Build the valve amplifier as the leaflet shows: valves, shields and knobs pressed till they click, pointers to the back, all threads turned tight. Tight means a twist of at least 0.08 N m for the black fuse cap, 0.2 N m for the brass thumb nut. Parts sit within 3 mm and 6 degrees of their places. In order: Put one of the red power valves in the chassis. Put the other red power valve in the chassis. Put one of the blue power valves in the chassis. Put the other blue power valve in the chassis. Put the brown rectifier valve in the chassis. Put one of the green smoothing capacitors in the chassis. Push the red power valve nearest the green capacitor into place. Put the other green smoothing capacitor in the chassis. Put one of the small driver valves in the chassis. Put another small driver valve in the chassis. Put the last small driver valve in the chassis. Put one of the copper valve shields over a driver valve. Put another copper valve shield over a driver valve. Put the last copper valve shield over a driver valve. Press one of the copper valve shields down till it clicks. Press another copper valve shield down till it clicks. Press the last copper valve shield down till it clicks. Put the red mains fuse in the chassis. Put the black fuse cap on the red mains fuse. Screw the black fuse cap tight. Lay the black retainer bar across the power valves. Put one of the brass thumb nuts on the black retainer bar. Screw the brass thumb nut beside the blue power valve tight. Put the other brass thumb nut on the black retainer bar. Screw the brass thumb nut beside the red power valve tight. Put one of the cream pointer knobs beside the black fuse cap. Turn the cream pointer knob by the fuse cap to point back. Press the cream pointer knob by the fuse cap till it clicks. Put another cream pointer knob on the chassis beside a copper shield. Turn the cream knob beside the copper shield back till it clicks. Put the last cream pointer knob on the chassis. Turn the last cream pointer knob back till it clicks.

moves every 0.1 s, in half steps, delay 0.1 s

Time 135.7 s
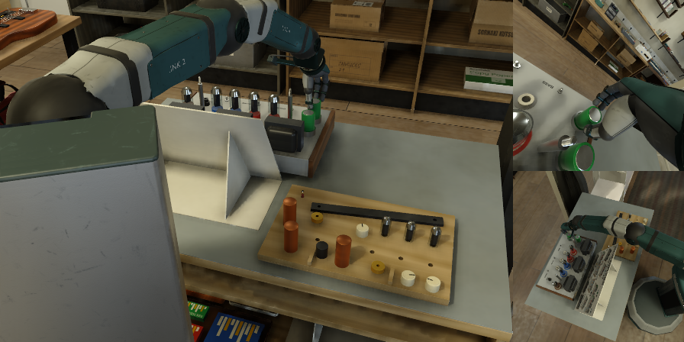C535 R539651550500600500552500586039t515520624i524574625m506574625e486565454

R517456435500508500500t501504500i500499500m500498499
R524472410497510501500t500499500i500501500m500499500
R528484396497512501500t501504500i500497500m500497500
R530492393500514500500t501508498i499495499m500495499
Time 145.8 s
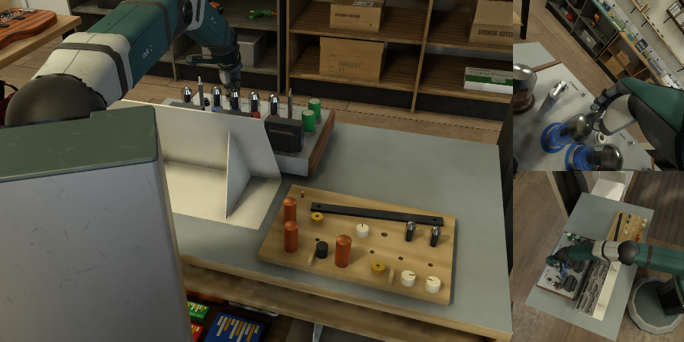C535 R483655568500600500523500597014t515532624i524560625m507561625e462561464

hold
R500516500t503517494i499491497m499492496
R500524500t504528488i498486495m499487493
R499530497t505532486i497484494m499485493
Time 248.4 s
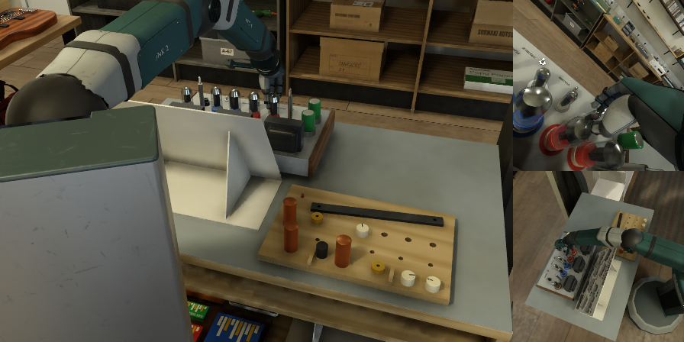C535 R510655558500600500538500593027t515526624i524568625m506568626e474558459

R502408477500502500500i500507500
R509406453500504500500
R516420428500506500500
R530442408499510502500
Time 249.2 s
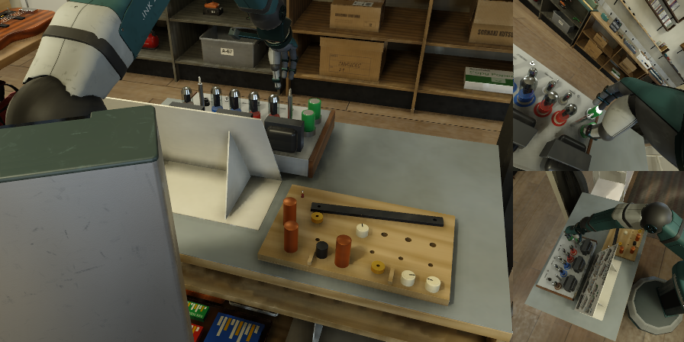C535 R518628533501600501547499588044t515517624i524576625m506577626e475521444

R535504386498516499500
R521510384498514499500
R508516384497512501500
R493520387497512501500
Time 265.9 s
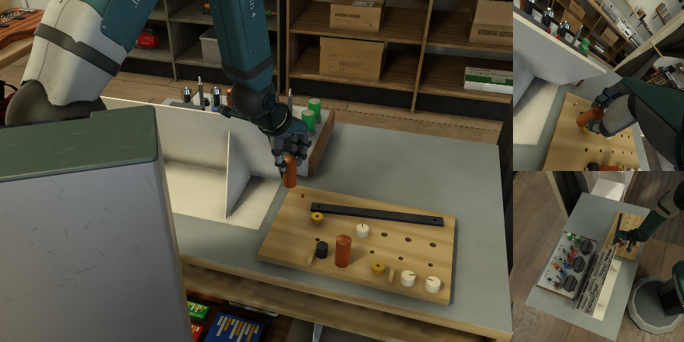C535 R517641466500600500568500573023t515528624i523566625m507567625e482505423

R511468609502486501500
R508470610502488501500
R502472609500488500500
R496474608500486500500
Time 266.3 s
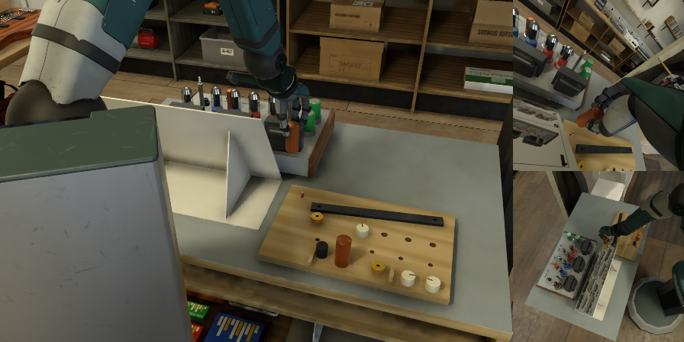C535 R519634489500600500560500580023t515528624i523566625m507567625e478505427

R487476609501486498500
R479478607503486499500
R469480605503486499500
R461480603502484501500
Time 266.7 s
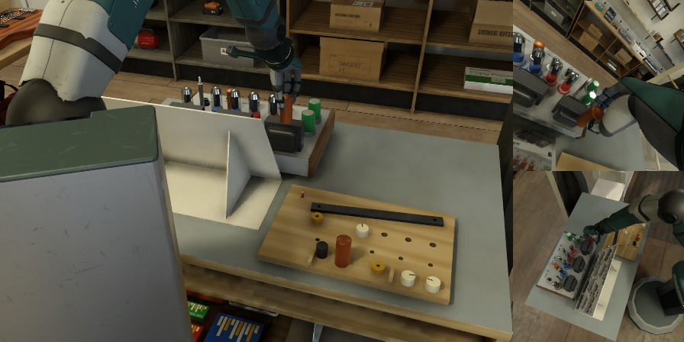C535 R516629512500600500551500586023t515528624i523566625m507567625e475510435

R455484602500484500500
R453486602500484500500
R450488603503486499500
R451492601503486499500
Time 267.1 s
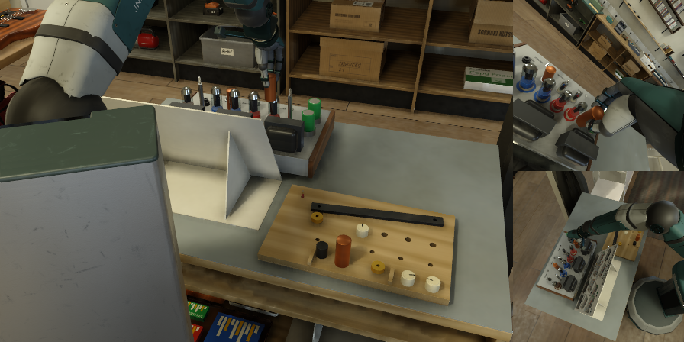C535 R507626534500600499541501591023t515528624i523566625m507567625e471516443

R455500602502488501500
R460508600502490501500
R469526589502490501500
R480542572
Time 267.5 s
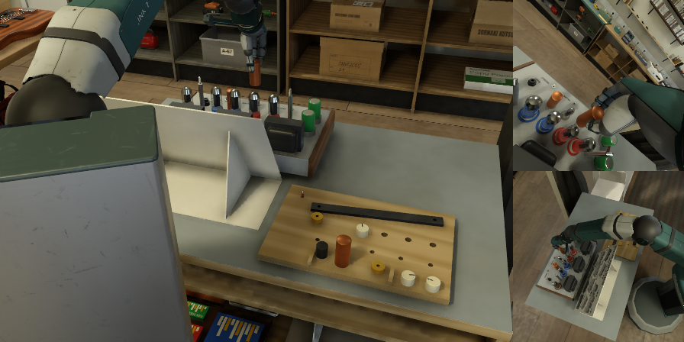C535 R499626555500600499533501594023t515528624i523566625m507567625e467529453

R489550543503496499500
R495546515
R499528502
R501512498
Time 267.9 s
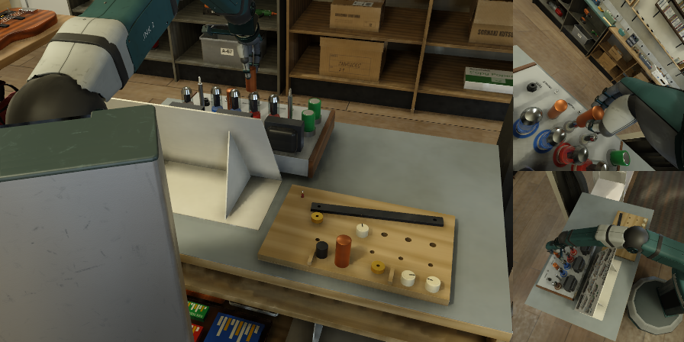C535 R496636563500600500530500595023t515528624i523566625m507567625e467543459

hold
hold
hold
R502514501
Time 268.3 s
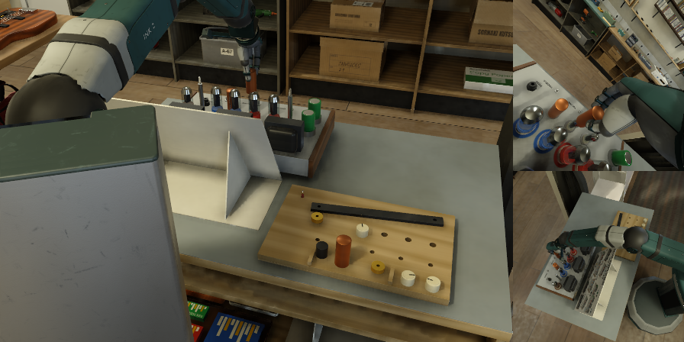C535 R497637563500600500530500595023t515528624i523566625m507567625e467544459

R501532503
R499548502
R500552500
R501550498
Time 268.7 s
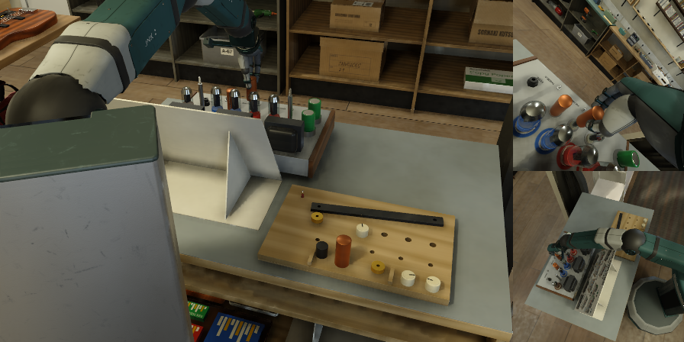C535 R497644563500600500530500595023t515528624i523566625m507567625e467549460

R501544498
R500534500
R500524500
R500512500
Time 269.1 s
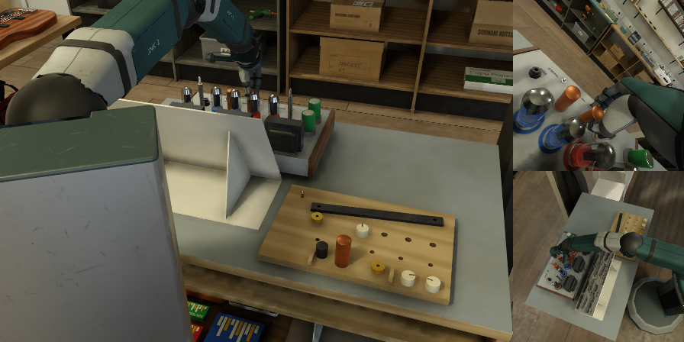C535 R497653563500600500531500595023t515528624i523566625m507567625e468556461

R500506500
hold
hold
R500502500t501505499i500498499m500498499
Rt500499500i500499500m500499500
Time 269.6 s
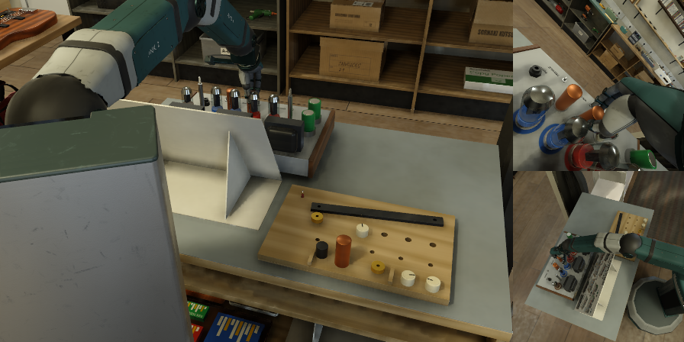C535 R497654563500600500530500595024t515528624i524566625m507567625e468557461

Rt500498500i500502500m500502500
Rt500496500i500504500m500504500
Rt500495500i500506500m500506500
Rm500504500
Ri500502500
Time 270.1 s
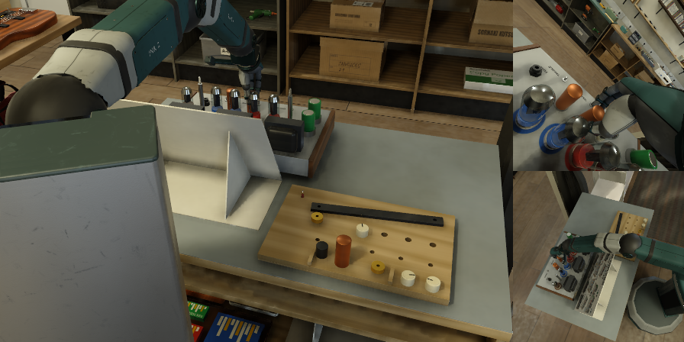C535 R497654563500600500530500595032t515524624i524570625m507571625e468557462

hold
hold
hold
R500482500
R501460498t500496500i500504500m500504500
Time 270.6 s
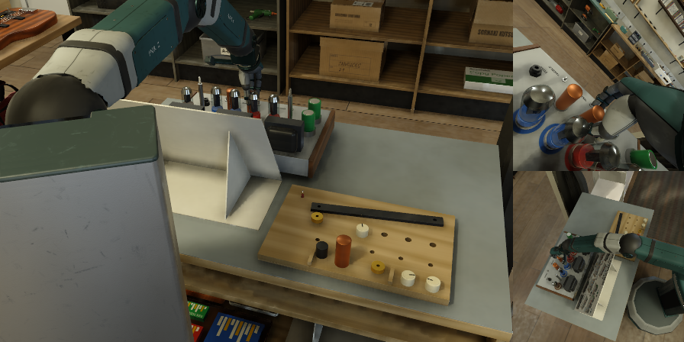C535 R497654563500600500530500595036t515522624i524572625m507573625e468557462

R502430490
R507410477500502500500
R517410450499506502500
R524424425499508502500
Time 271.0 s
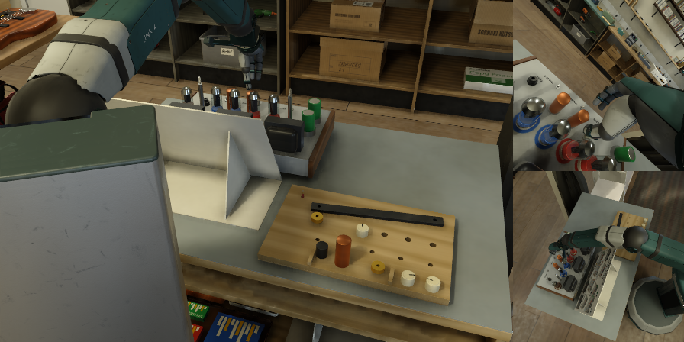C535 R498638560501600501532499595043t515518624i524576626m507576625e468545459

R530446408497510501500
R535466397497510501500
R535484391498512499500
R536494389498512499500
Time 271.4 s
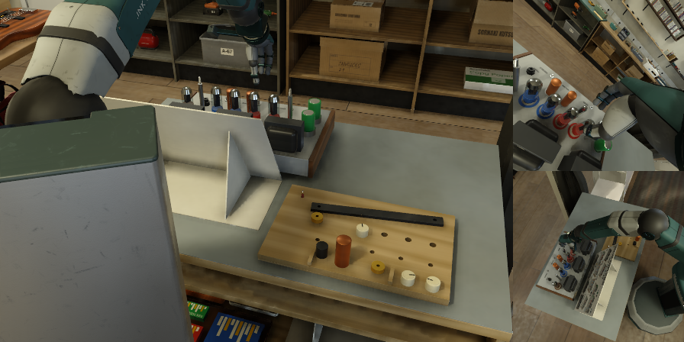C535 R504628540500600501539499592044t515518624i524576626m507576625e469523449

R539502388497514501500
R539508388497516501500
R539514388497516501500
R538518390498516499500
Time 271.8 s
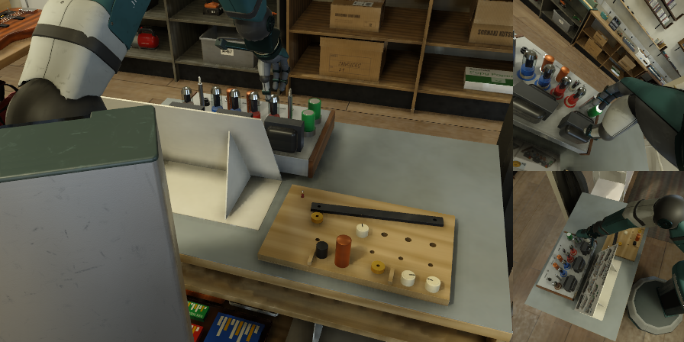C535 R511628516500600501548499588044t515518624i524576626m507576625e472511438

R538520390498516499500
R538522390498518499500
R540522391499520502500
R540524391499520502500
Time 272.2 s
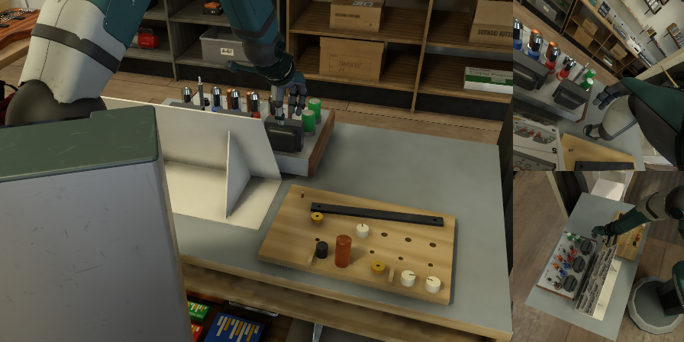C535 R519633493500600501559499581044t515518624i524576626m507576625e476506430

R538524390498520499500
R538524390498522499500
R539526388500524500500
R540528391498524499500
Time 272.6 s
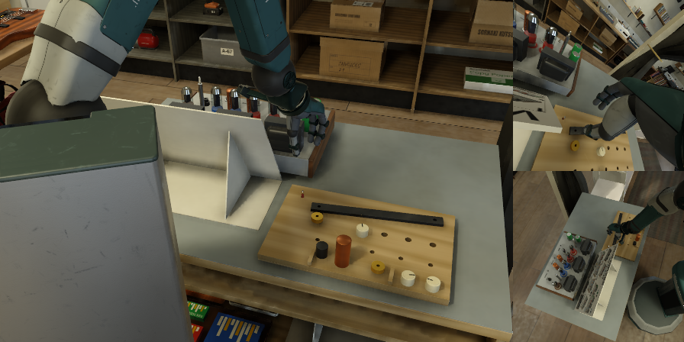C535 R526638470500600501571499570044t515518624i524576626m507576625e482505423

R540528391497524501500
R538528390498526499500
R538532390500528500500
R537534392500528500500
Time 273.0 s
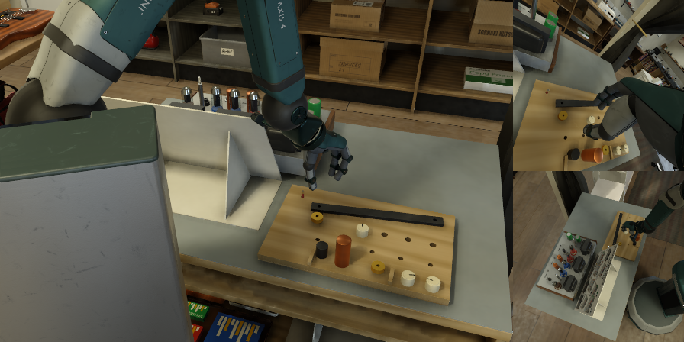C535 R534644448500600501583500556044t515518624i524576626m507576625e490506416

R534538403498524499500
R528542416498520499500
R518542447498512499500
R509536476
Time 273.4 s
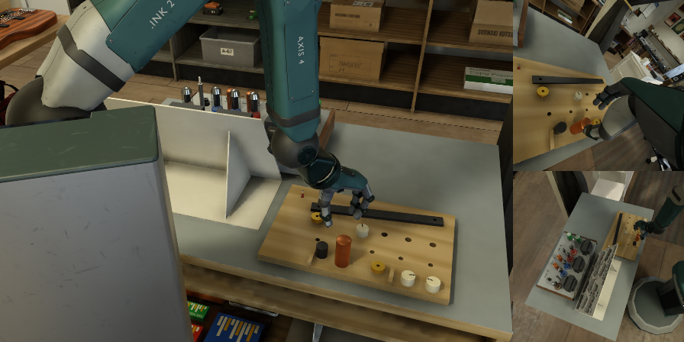C535 R539651431500600501591500542044t515518624i524576626m507576625e500512409

R503524493
hold
R501502498
hold
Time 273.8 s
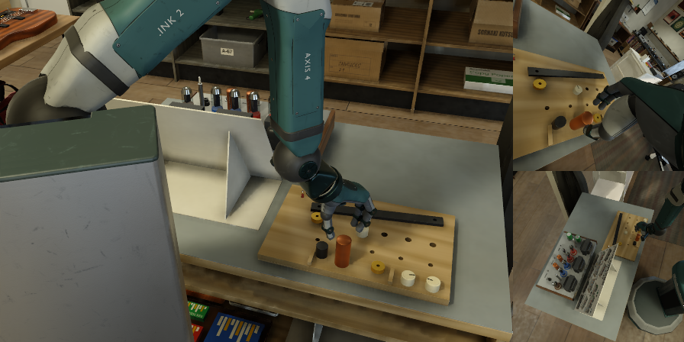C535 R540656428500600500591500540044t515518624i524576626m507576625e505516408

hold
hold
R500518500
R500534500
R502542501
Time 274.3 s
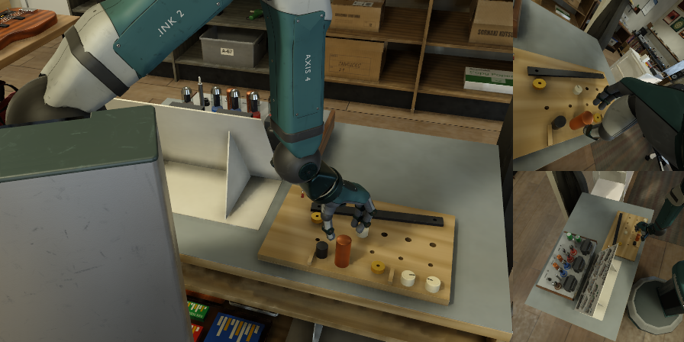C535 R540658428500600500591500541044t515518624i524576626m507576625e506518409

R500542500
R500528500
R498512499
R500502500
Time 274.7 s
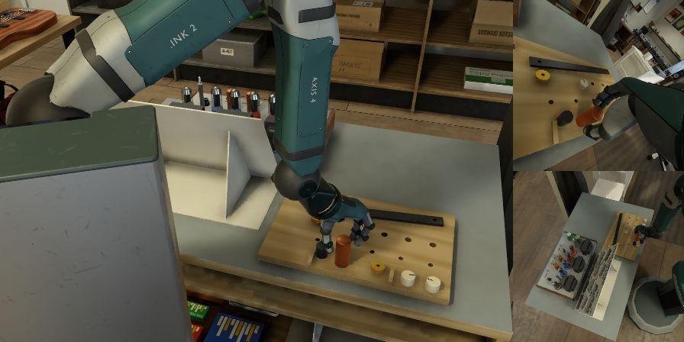C535 R540666428500600500591500541044t515518624i524576626m507576625e510525411

hold
Rt500507500i500494500m500494500
Rt500513500i500488500m500488500
R500500500i500488500m500488500
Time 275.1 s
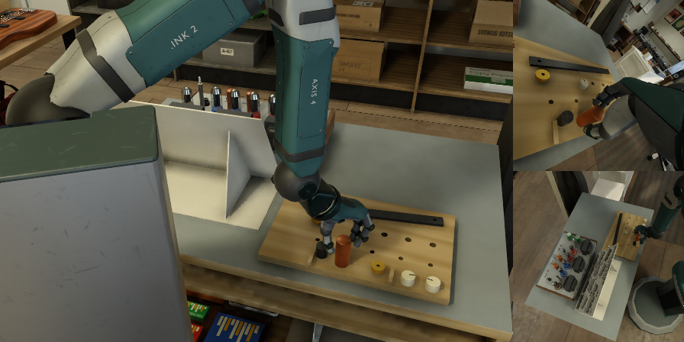C535 R540666428500600500591500541037t515521624i524573626m507573625e510525411

Rt501502500i500498500m500499500
Rt501505499i499498499m499499499
Rt501510497i499497498m499498498
Ri499495499m500496499
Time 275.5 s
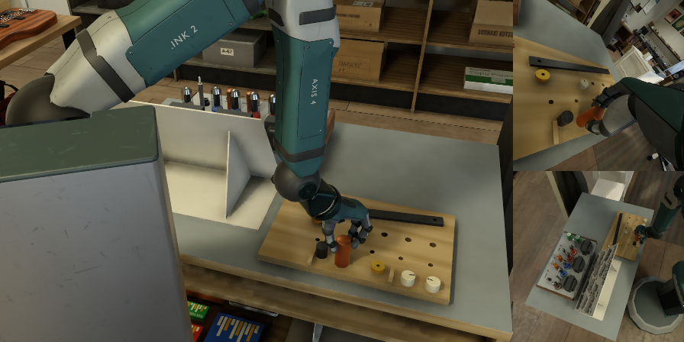C535 R540666428500600500591500541025t515528624i524567625m506568625e510525411

Rt500509498i500494499m500495499
hold
hold
hold
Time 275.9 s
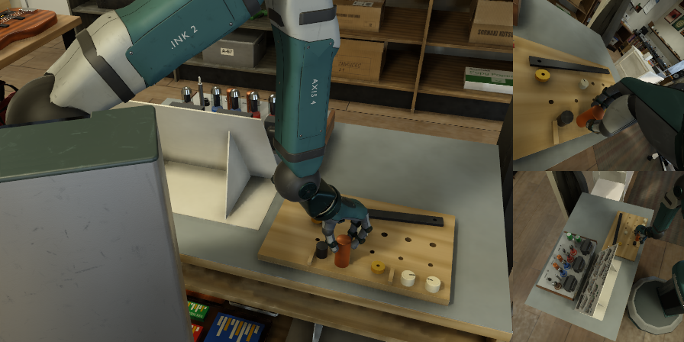C535 R540666428500600500591500541023t515528624i524567625m506566625e510525411

R498484504
R498464510500498500500
R493442534500492500500
R485432561500484500500
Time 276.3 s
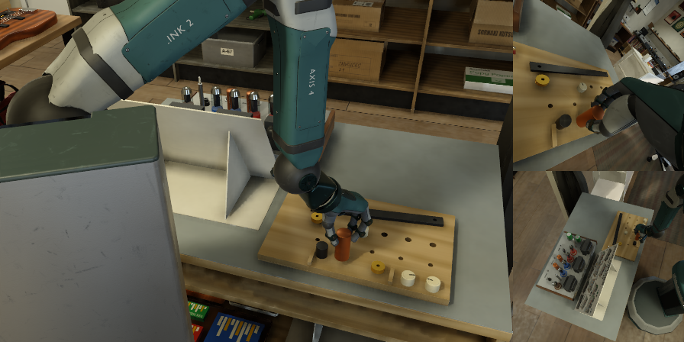C535 R540661430500600500591500542023t515528624i524566625m506566625e508522411

R479434583500480500500
R476442595499478502500
R477448602499476502500
R475452605500476500500
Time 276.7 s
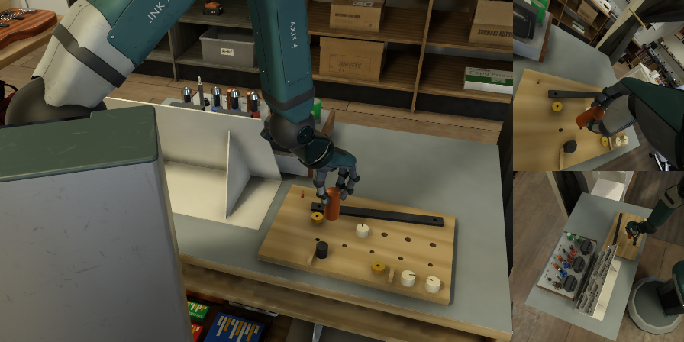C535 R536647447500600500583500555023t515528624i524566625m506566625e496511415

R472456608500476500500
R472460608502478501500
R474462609502480501500
R474464609502480501500
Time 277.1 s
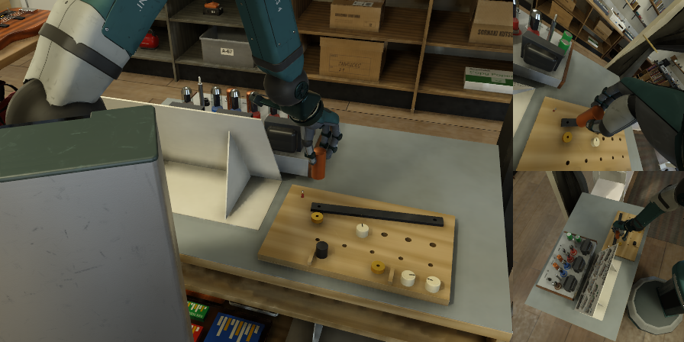C535 R531638469500600500573500568023t515528624i524566625m506566625e486506421

R473466611500480500500
R471466610500480500500
R471468610502482501500
R471470610502484501500
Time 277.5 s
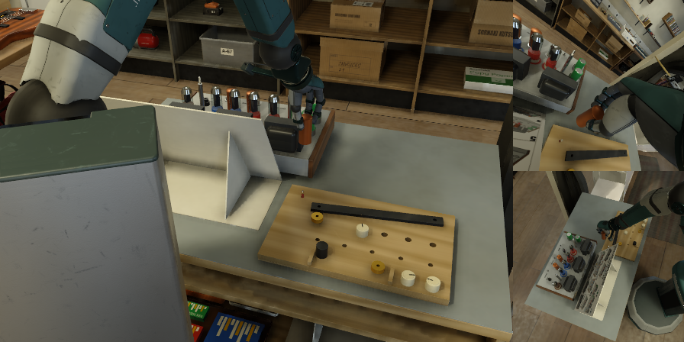C535 R526631492500600499562501578023t515528624i524566625m506566625e480506427

R471472610503484499500
R471472610501484498500
R471476610500484500500
R472478613502486501500
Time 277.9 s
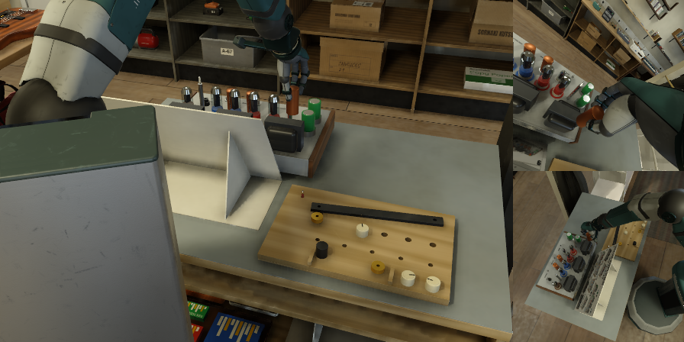C535 R521625515500600499552500585023t515528624i524566625m506566625e476510434

R472484613502488501500
R473490611503488499500
R473500611503488499500
R474512609502488501500
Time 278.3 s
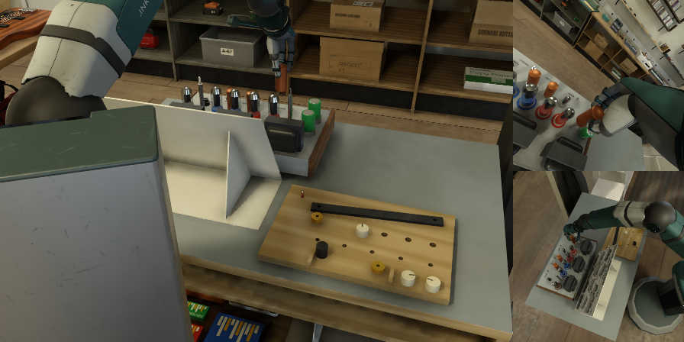C535 R515622539500600500544500590023t515528624i524566625m506566625e474519444

R477538593500490500500
R483558569
R490562540503496499500
R498552514
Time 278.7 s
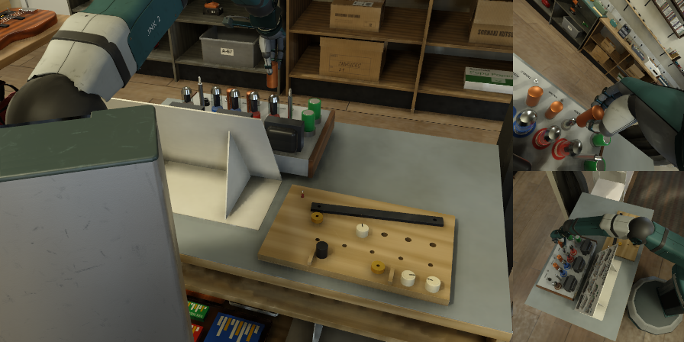C535 R511631557500600499538501592023t515528624i524566625m506566625e473538455

R499532502
R500514500
R500504500
hold
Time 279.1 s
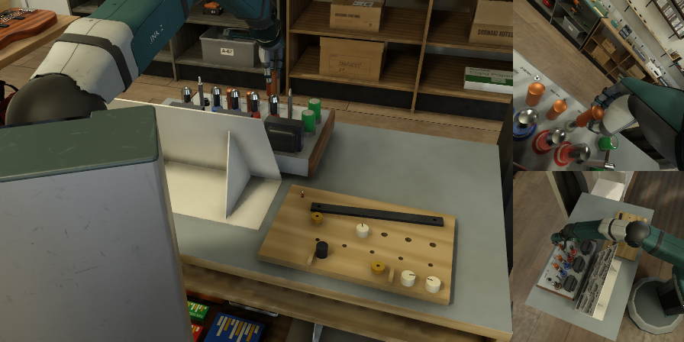C535 R511637558500600500538500593023t515528624i524566625m506566625e473544457

hold
hold
R500516500
R500532500
R500546500
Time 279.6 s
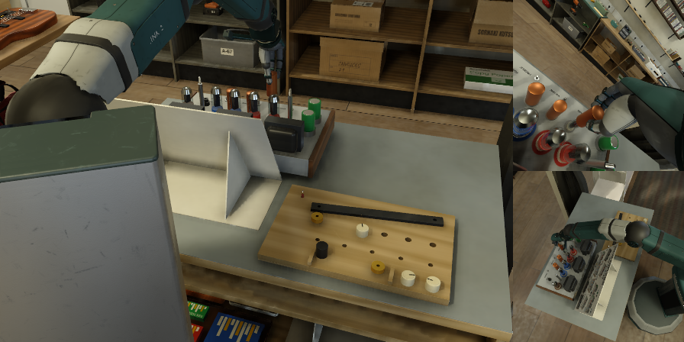C535 R511638558500600500538500593023t515528624i524566625m506566625e473545457

R500552500
R500552500
R500544500
R502532501
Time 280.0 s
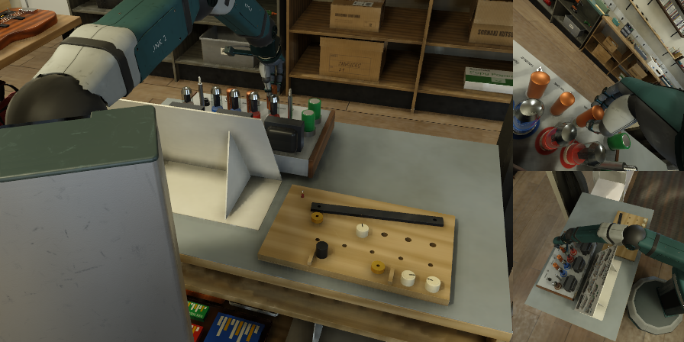C535 R511647558500600500538500593023t515528624i524566625m506566625e474553459

R500522500
R500512500
R500508500
hold
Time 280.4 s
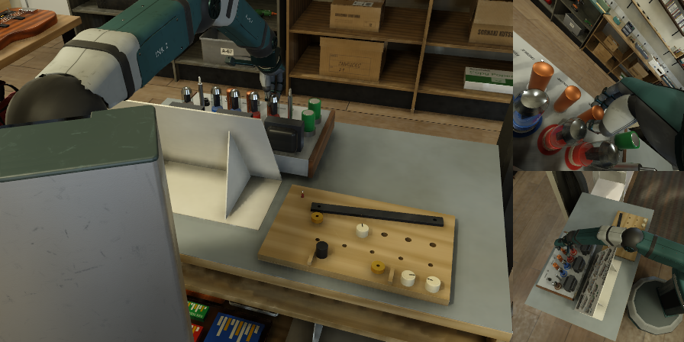C535 R511654558500600500538500593023t515528624i524566625m506566625e474557459

hold
Rt501507498i499496499m500498499
Rt500502500i500499500m500499500
Rt500499500i500501500m500501500
Rt500497500i500503500m500503500
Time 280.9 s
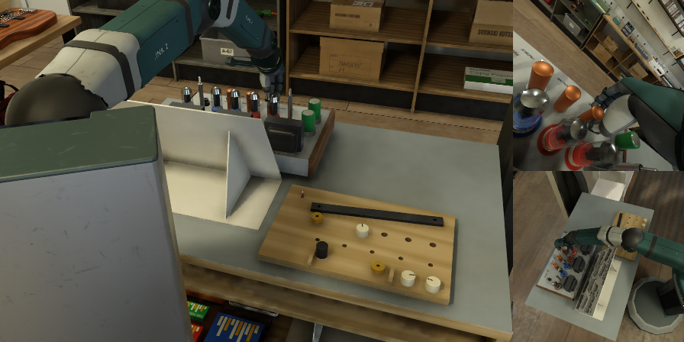C535 R511654558500600500538500593024t514527624i524567626m506567625e474557459

Rt500495500i500505500m500505500
Rt500494500i500505500m500506500
Rt501496500m500503500
hold
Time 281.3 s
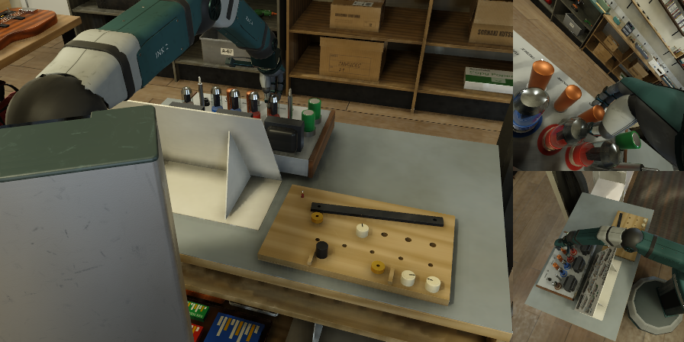C535 R511654558500600500538500593035t514522624i524572626m506572625e474558459

hold
hold
R500482500
R497462501t500506500i499493500m500495500
R485442504500498500500t500512500i499487500m500489500
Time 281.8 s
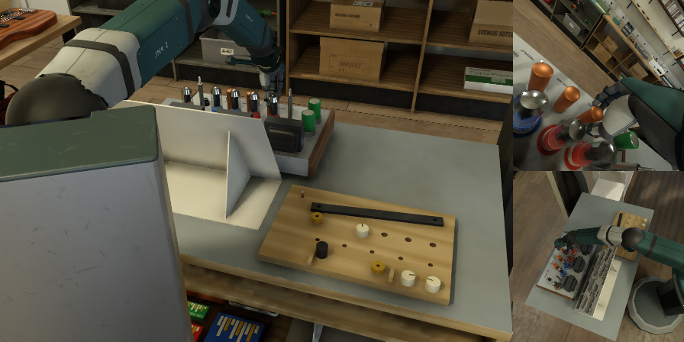C535 R511652558500600500538500593036t515521624i524572626m506572625e474556459

R466434511500496500500t500512500i500487500m500489500
R434446522500490500500t500510500i500494500m500489500
R409472530500486500500t500503500i500495500m500495500
R397498536500484500500t500503500m500497500
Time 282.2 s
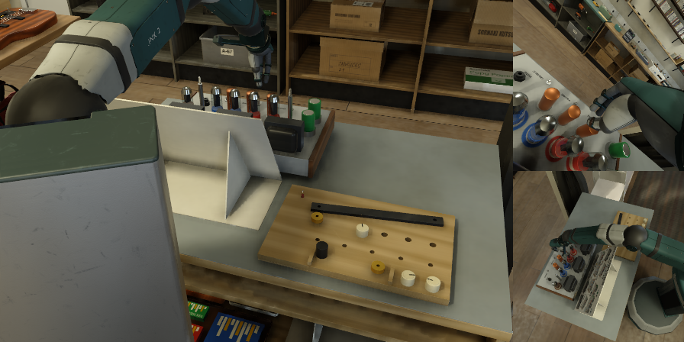C535 R501640561500600500533499594010t515534624i524560626m506559625e470547459

R403514534500484500500t500502499i500496499m500499499
R429528524500488500500t500502500i500499499m500499500
R460534515t500503499i500498499m500498499
R481526507499498502500t500506498i499497499m500497499
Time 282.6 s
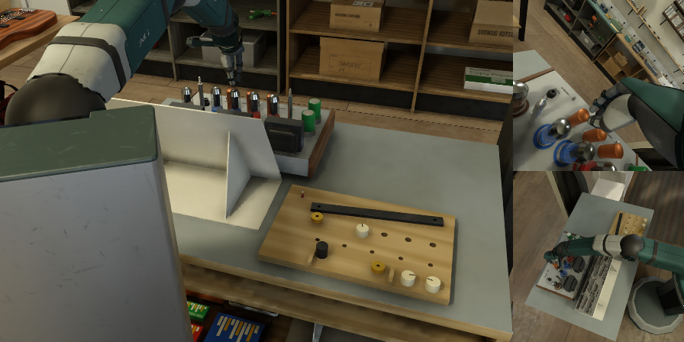C535 R484644567501600500523500597005t516537624i524556625m506557625e462550462

Rt500499500i500501500m500501500
R497502501t500501500i500501500m500500501
Rt500504499i500499500m500499500
Rt501508498i499497499m500496499
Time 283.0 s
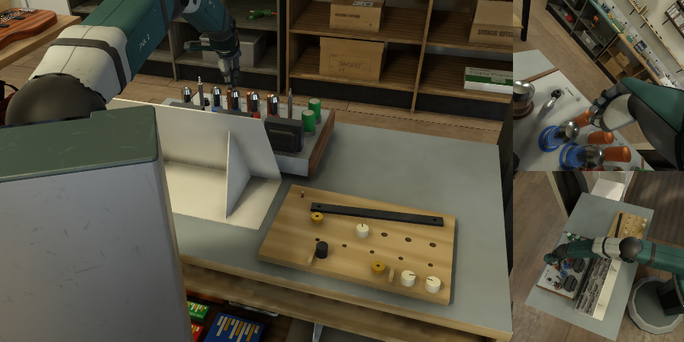C535 R482646568500600500523500597003t515538623i524556625m506557625e461553463

Rt500497501i500502500m500501500
Ri501503501
hold
hold
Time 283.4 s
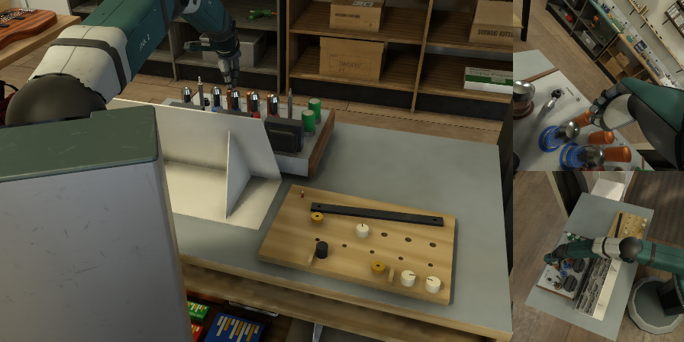C535 R482646568500600500523500597003t516538624i524557625m506556625e461553463

R501508498
R501514498
R500520500
R500524500
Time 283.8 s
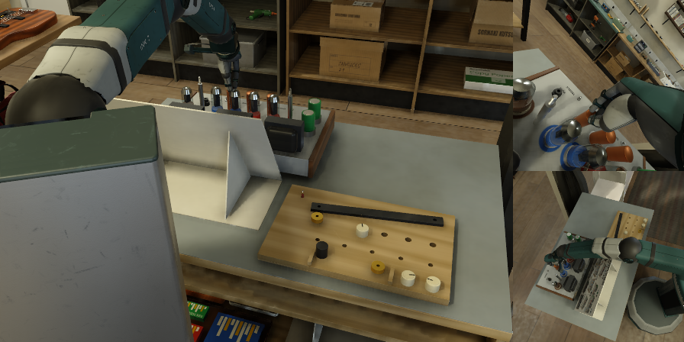C535 R482648568500600500523500597004t515537624i524556625m506557625e461554463

R501530498
R502536496i500502501m500501501
hold
Ri500504502
